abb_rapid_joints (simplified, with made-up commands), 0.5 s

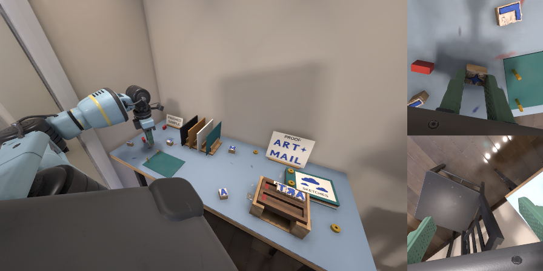R joints 158 43 -89 109 -53 106 -108, 388 -190 325, 0 0 -100, 0 100 0, 110. L joints 137 115 -100 102 -96 97 -11, 255 666 54, 1 1 -100, 5 -100 -1, 26. Torso joints 375. Base. Head 57 35. Camera 173 74 454, 44 69 -57, 84 -54 0
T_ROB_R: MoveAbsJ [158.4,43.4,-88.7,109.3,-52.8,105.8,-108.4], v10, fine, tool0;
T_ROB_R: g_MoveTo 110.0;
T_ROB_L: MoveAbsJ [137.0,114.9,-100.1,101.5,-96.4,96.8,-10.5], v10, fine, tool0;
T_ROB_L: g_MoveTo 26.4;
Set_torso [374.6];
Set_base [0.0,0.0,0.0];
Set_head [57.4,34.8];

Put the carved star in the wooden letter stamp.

T_ROB_L: MoveAbsJ [137.6,109.4,-97.2,112.8,-91.9,101.2,-5.4], v200, fine, tool0;
T_ROB_L: g_MoveTo 21.5;
Set_base [-0.2,0.1,0.0];
Set_head [57.3,34.9];
